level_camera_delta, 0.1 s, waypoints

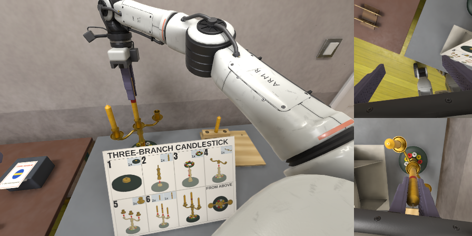R -167 259 489, 0 100 0, -1 0 100, 19. L -380 211 124, 0 100 0, 79 0 61, 128. Base. Head -38 37. Camera 594, 0 60 80, 100 0 0

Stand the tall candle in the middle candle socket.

R500509500500500501481 L500500500 B499500500 E501500
